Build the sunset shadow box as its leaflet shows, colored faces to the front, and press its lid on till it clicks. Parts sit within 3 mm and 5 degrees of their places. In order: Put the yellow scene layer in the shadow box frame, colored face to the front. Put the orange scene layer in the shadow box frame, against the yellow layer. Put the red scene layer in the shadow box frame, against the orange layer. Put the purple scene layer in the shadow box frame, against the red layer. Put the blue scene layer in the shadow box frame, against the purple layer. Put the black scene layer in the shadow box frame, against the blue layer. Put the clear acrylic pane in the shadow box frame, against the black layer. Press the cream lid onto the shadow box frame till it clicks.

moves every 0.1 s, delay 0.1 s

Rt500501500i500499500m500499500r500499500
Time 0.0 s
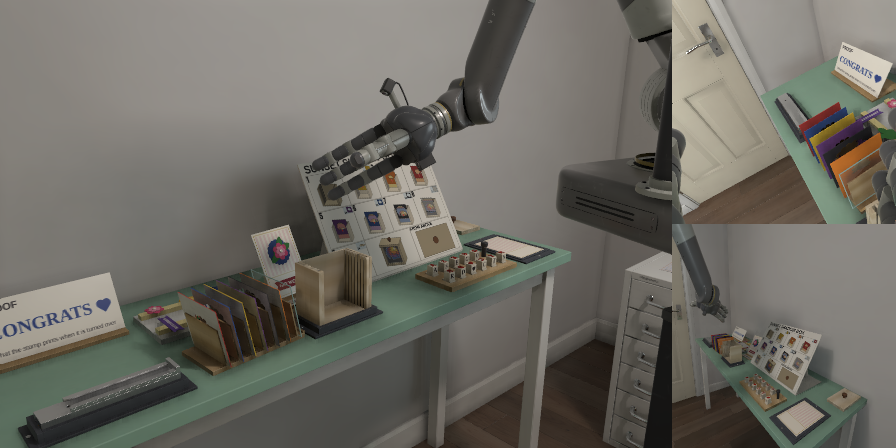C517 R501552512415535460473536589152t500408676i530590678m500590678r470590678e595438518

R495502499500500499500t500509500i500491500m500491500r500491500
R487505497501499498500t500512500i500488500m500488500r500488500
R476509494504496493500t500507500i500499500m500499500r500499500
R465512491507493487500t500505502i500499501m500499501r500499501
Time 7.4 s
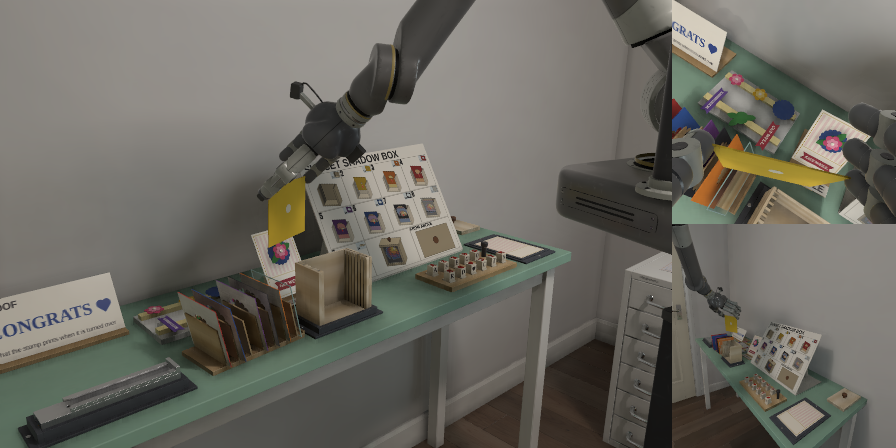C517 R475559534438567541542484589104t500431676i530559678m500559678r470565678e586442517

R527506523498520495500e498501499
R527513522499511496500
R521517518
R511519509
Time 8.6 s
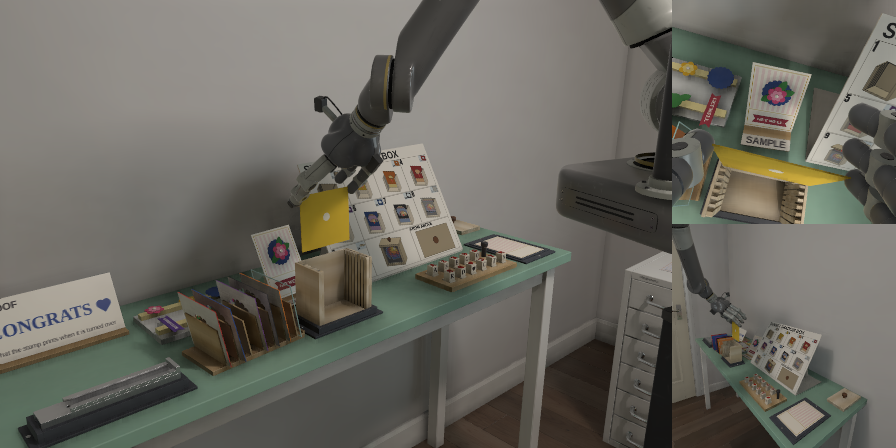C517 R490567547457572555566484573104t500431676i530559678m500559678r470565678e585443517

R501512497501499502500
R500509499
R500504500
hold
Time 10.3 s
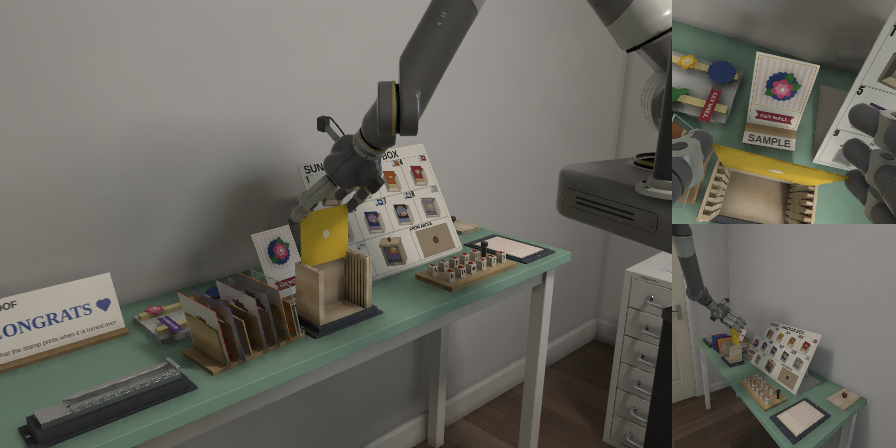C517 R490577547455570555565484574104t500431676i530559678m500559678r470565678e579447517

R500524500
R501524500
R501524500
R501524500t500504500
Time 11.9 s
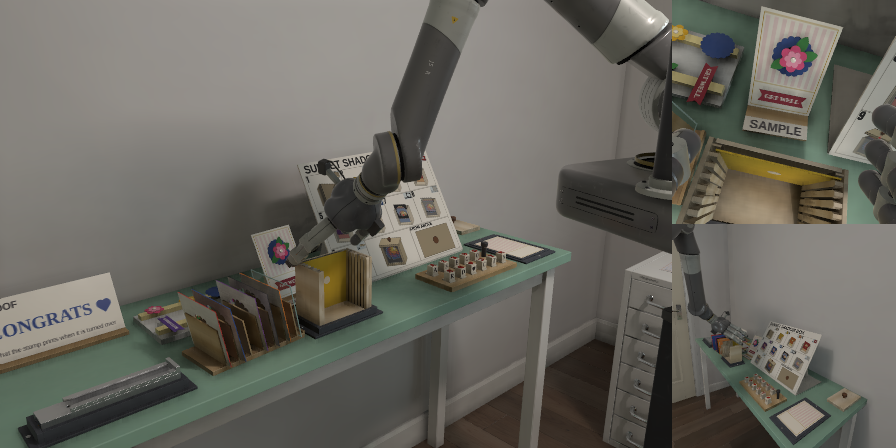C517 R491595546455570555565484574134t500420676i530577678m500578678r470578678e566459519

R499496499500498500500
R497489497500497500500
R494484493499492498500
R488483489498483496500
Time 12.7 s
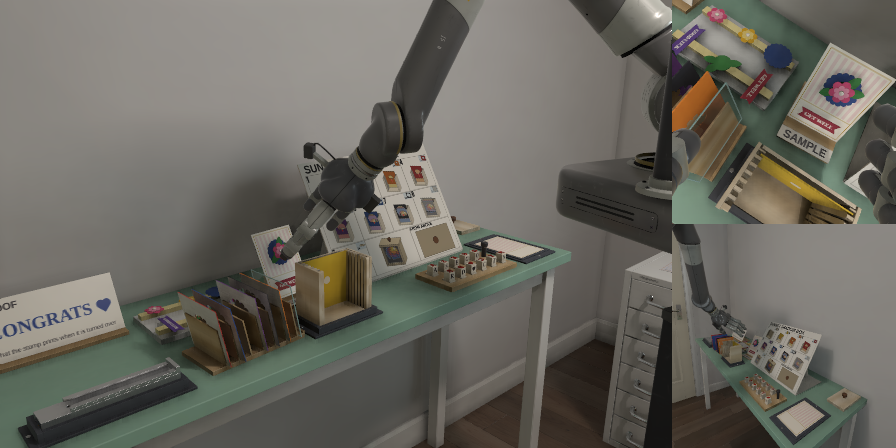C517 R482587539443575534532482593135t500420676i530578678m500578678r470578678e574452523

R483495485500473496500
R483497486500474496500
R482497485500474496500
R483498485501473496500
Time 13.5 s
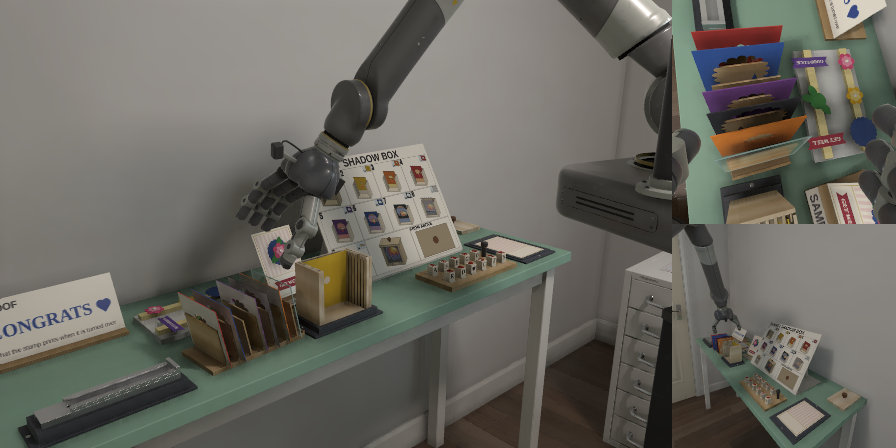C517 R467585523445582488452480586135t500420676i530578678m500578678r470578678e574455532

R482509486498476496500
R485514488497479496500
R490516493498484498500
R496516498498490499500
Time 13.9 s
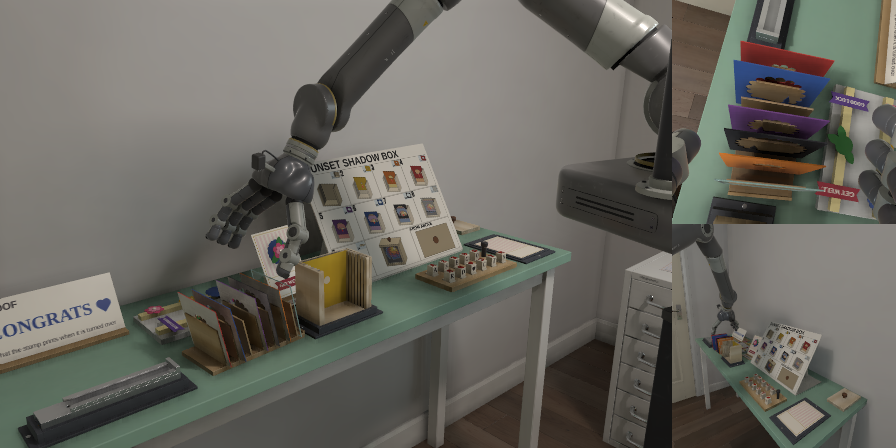C517 R460590517457585469425486564135t500420676i530578678m500578678r470578678e566465537

R500510499
R500504500499499500500
hold
hold
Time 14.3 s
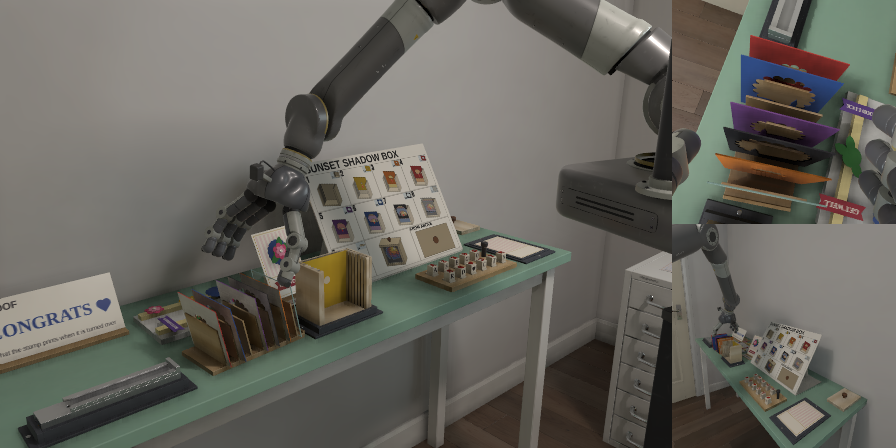C517 R459593516460585465420487559135t500420676i530578678m500578678r470578678e563471540

R501501500t500502500r500498500
R502506500t500506500i500495500m500496500r500494500
R502511501501500500500
R502515502m500496500
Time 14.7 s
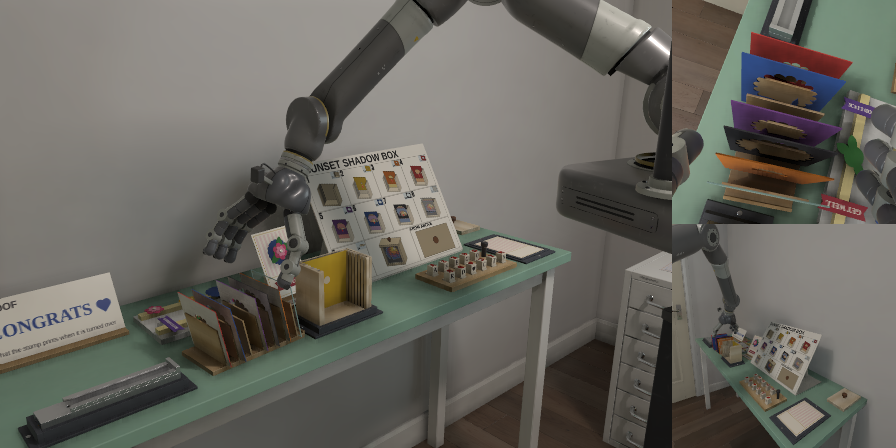C517 R460595516460585465420487559129t500423676i530575678m500576678r470574678e562472541

R502516502i500497500m500496500
R502513502t500500501i500499500m500499500r500497500
R502509501t500500499i500497500m500498500r500496500
R501504501t500509500i500489500m500490500r500488501
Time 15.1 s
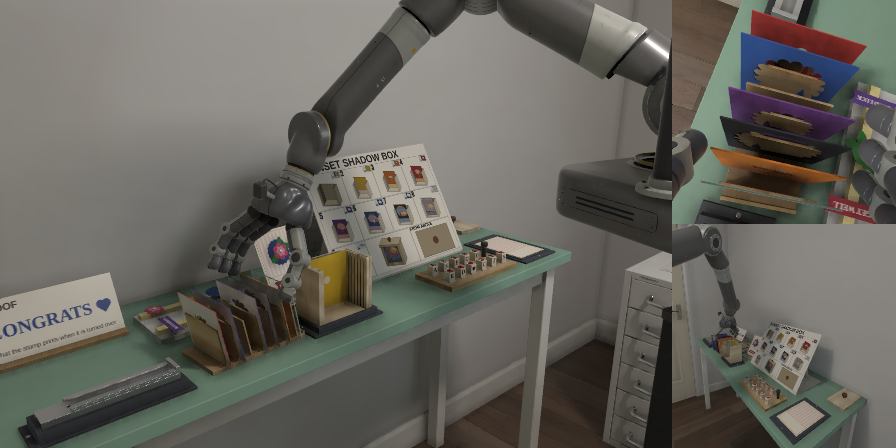C517 R460602517460585466420487559124t500425676i530572678m500573678r470571678e561475542

Rt500511500i500488500m500489500r500487501
R500499500t500510500i500488500m500489500r500488500
Rt500496500i500490500m500489500r500501500
Rt500498500i500501500m500501500r500499500
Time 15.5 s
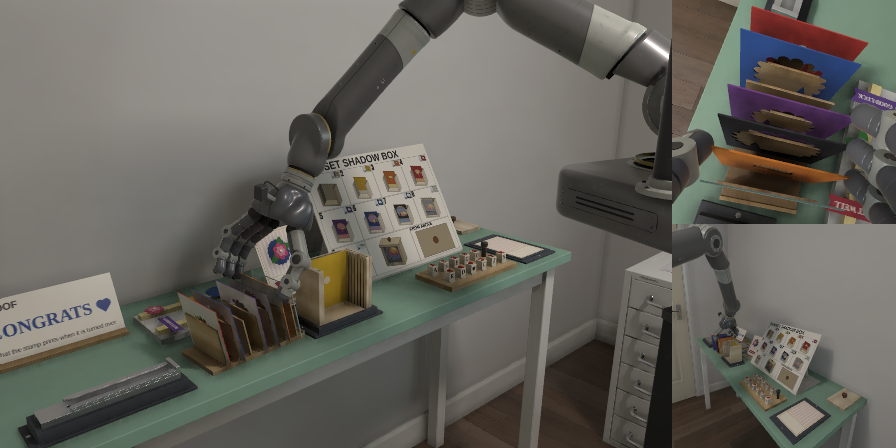C517 R460602517460585466420487559107t500431676i530559678m500561678r470564678e561476543

Rt500502501i500503500m500503500r500498500
hold
R500498499t500508500i500497500m500498500r500494500
R499490498t500507500r500493500
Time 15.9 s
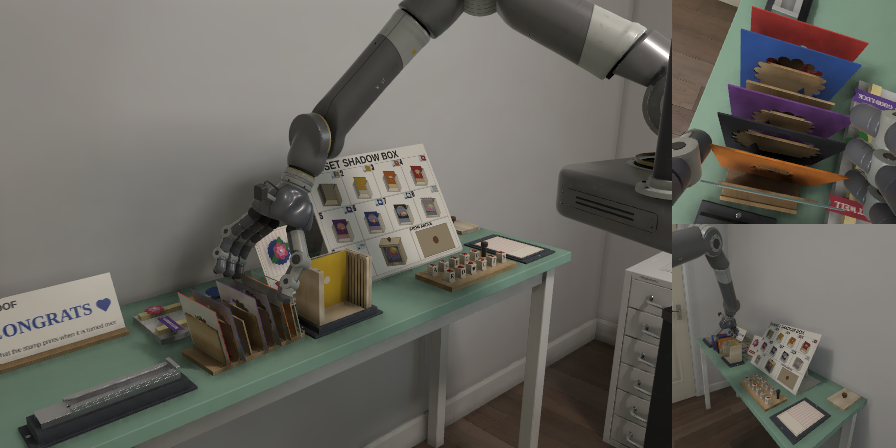C517 R460602517460585466420487559108t500430676i530559678m500561678r470564678e561476543

R497479497i500496500m500496500
R495466496m500498500
R494456495
R494450494500501500500
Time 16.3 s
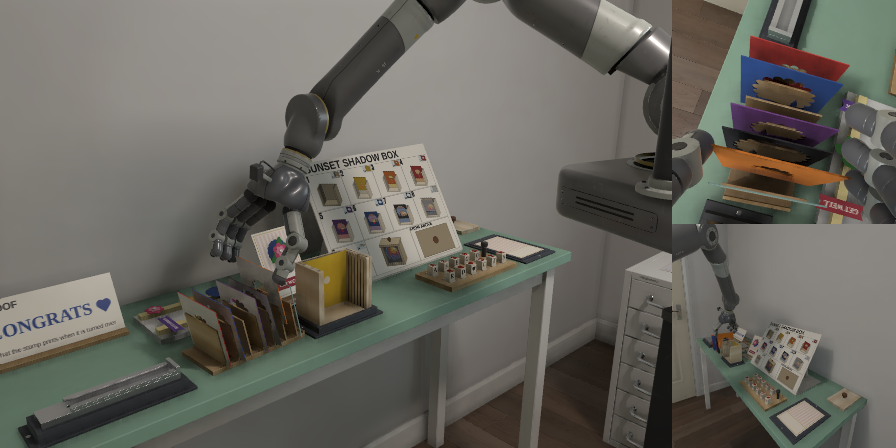C517 R459591516460585466421486559104t500431676i530556678m500558678r470565678e563471540

R496452495500505501500
R504463502500513505500
R512474509501520509500
R517482513500524510500
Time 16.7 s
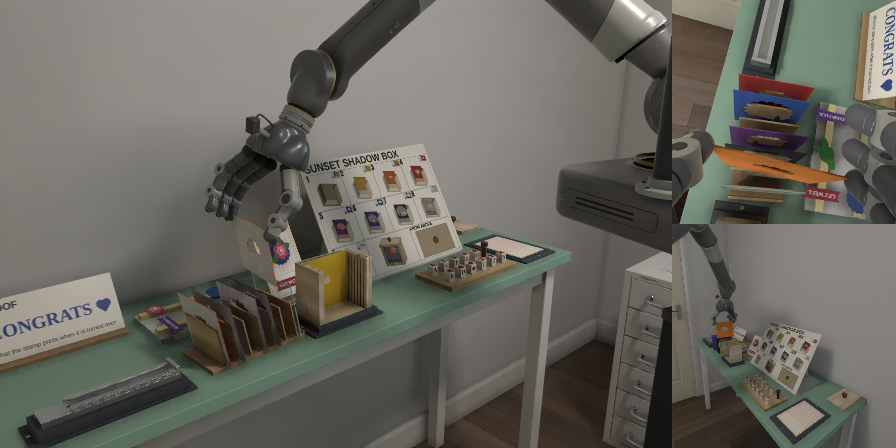C517 R459572516451583472431482570104t500431676i530556678m500558678r470565678e571458533

R517487513499524510500
R517492514498524509500
R516493514498525508500
R516493512498525507500
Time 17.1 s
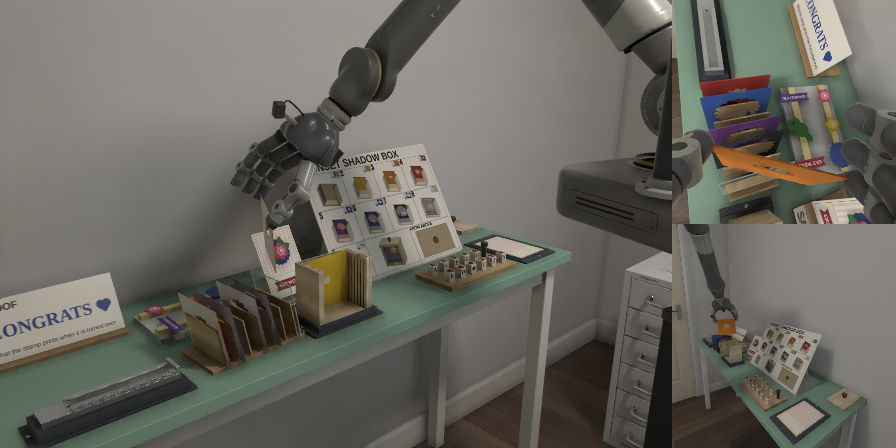C517 R466566522433574493465476591104t500431676i530556678m500558678r470565678e583448534

R515494511497525506500e509492494
R514495511496525505500e505493489
R514495512496525504500e502493482
R514495511497526502500e500494479
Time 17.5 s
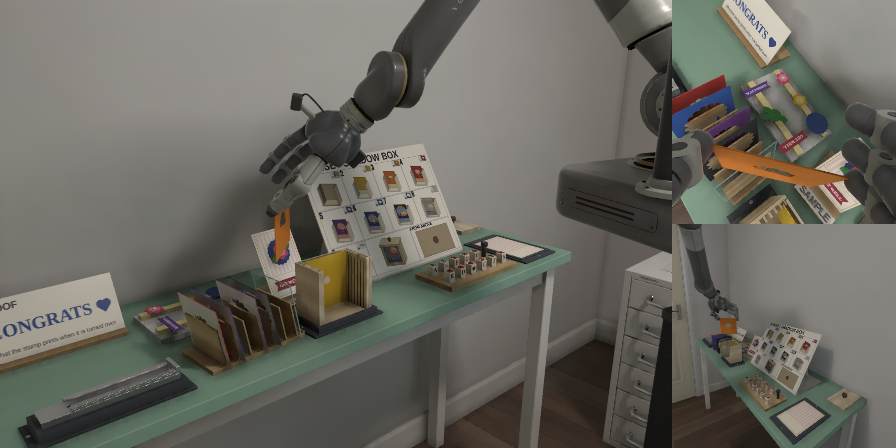C517 R472563528428568517504481598103t500431676i530556678m500558678r470565678e588445532

R514495512497526501500
R515496513497526499500
R516497514498526497500
R517498514499526496500
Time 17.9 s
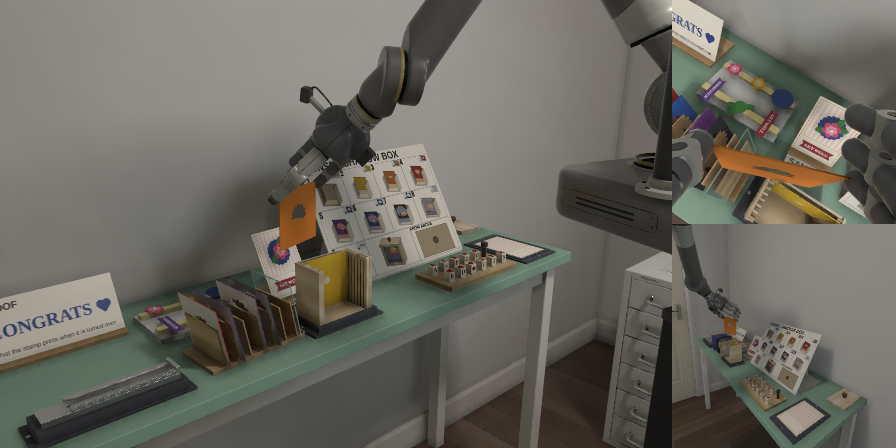C517 R480561535439569540542486589103t500431676i530556678m500558678r470565678e588442523

R518501516500524495500
R521510518500515496500
R521518518500506498500
R514519512
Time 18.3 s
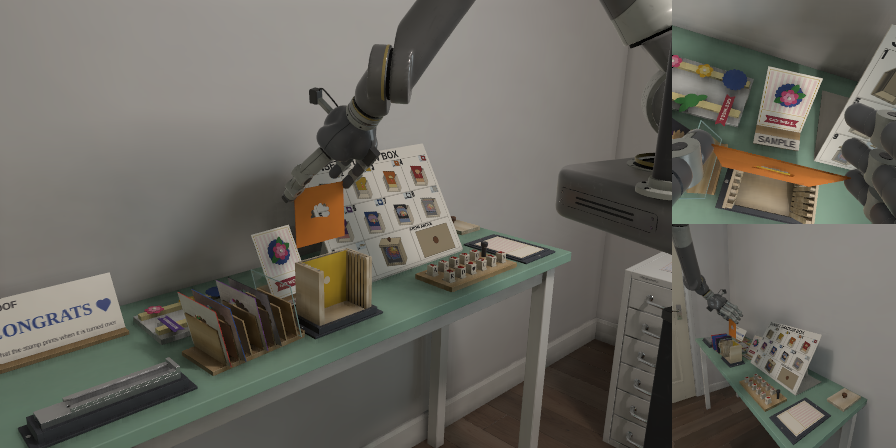C517 R489564543457572554565484574103t500431676i530556678m500558678r470565678e586443520

R505516504
R500509500
R499503500
hold
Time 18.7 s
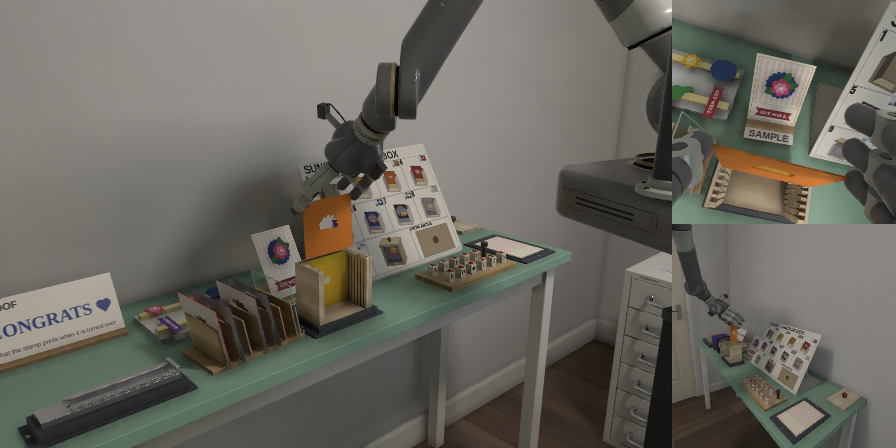C517 R492570545457572554565483574103t500431676i530556678m500558678r470565678e584444521

hold
R501502500502500502500
R502504500503499503500
R501504499
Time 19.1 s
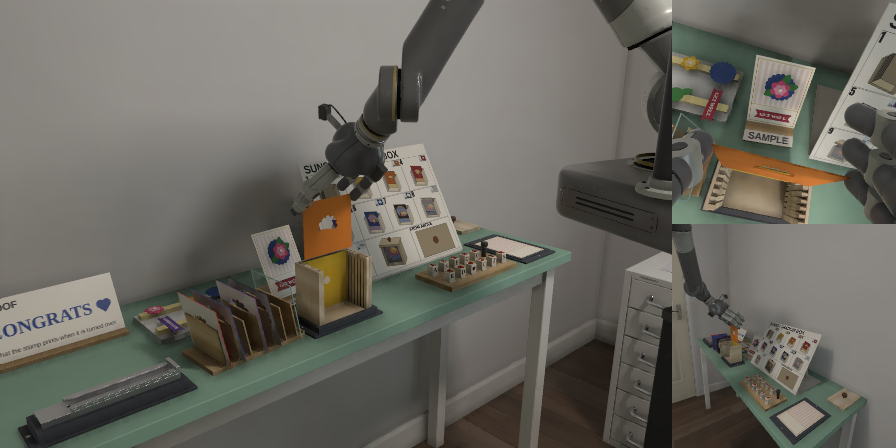C517 R492571545455570556565483574103t500431676i530556678m500558678r470565678e583445521

R500503500
R500502500
hold
hold
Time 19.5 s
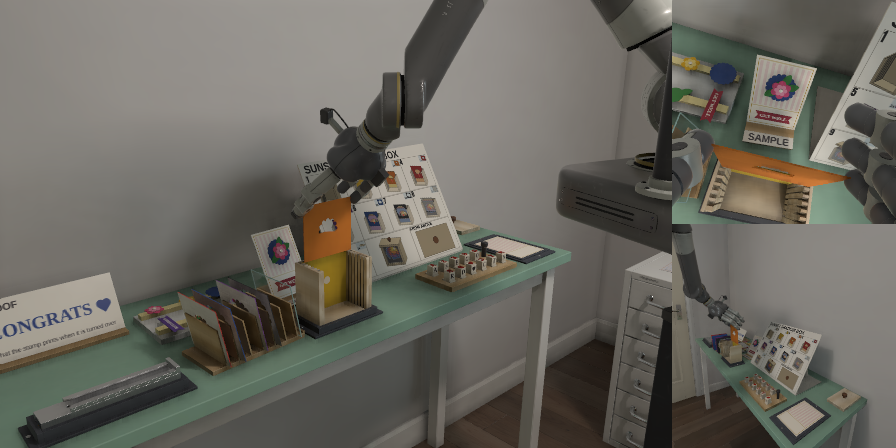C517 R492572545455570556565483574103t500431676i530556678m500558678r470565678e582446521

hold
R500501501
R499502501
R499503500500500501500
R500505500
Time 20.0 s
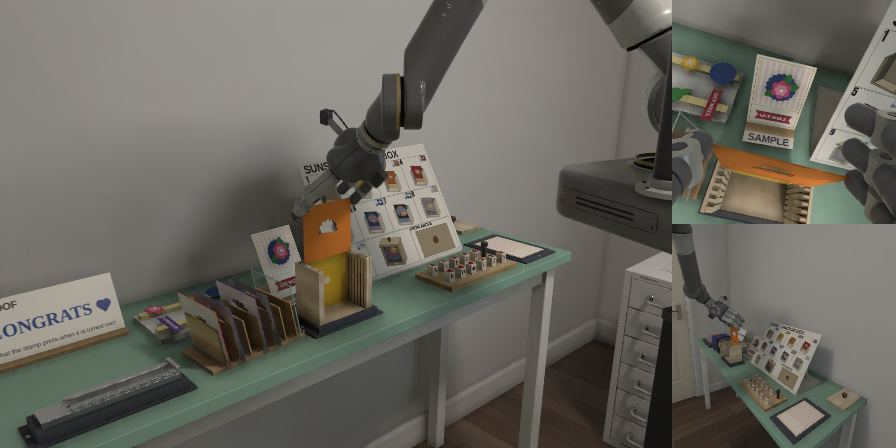C517 R492573545455569556565483574103t500431676i530556678m500558678r470565678e581446521

R501509500
R500513500
R500519500
R501524500
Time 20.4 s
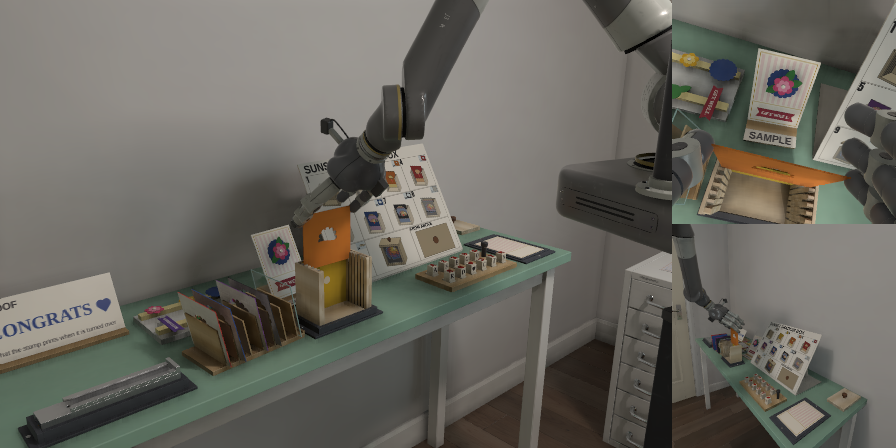C517 R492577545454569556565484574103t500431676i530556678m500558678r470565678e579448521

R501525500
R500523500
R500523499
R501523499t500503500r500494501
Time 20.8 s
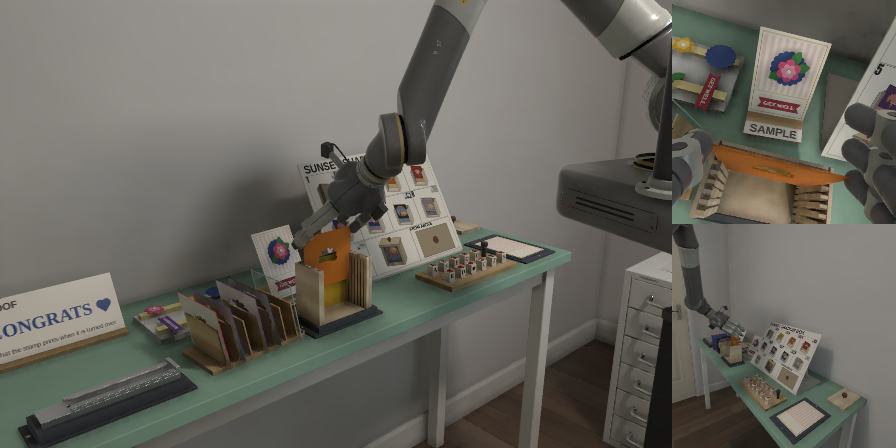C517 R492588545454569556565483574103t500431676i530556678m500558678r470565678e571454523

R501518500t500501500r500498500
R501511500t500499500i500501500m500501500r500501500
R501504500t500498500i500503500m500503500r500502500
Rt500497500i500504500m500504500r500503500
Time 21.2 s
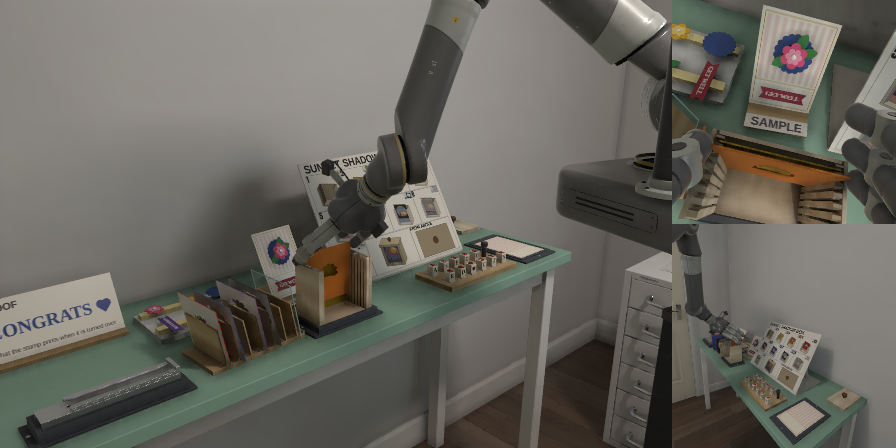C517 R492595545454569556565483574105t500430676i530556678m500558678r470566678e566460523

R500500500t500496500i500505500m500505500r500504500
Rt500489500i500517500m500514500r500511500
Rt500491500i500517500m500516500r500511500
Rt500494500i500514500r500506500
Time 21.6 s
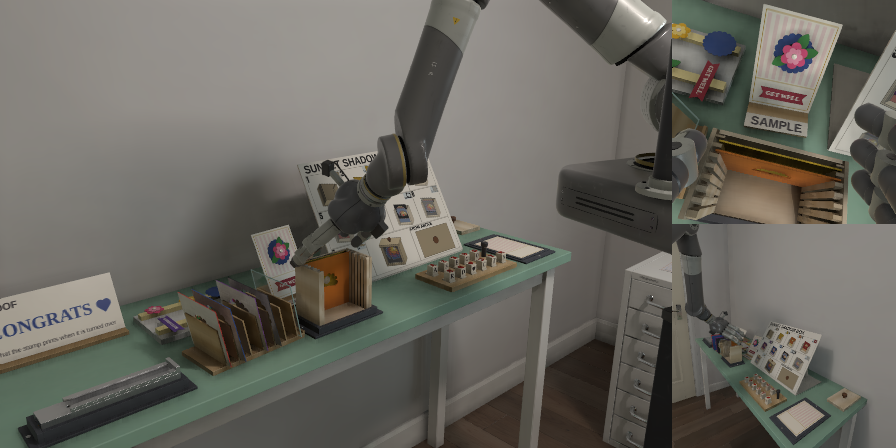C517 R492595545454569556565484574128t500421676i530571679m500572679r470576678e566460523

Rt500499500
hold
hold
R498495498500499500500
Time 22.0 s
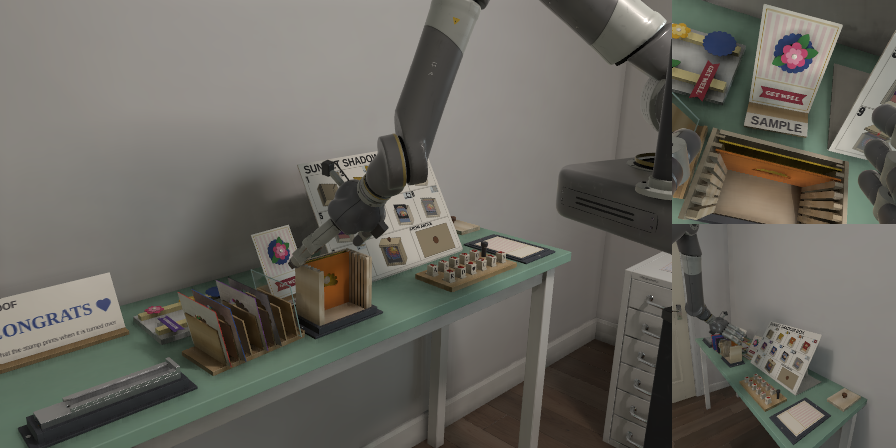C517 R492595545454569556565484574133t500420676i530577679m500577679r470577678e566460523

R495488495499497500500
R488484488498491500500
R478483481497483500500
R472487476497477500500
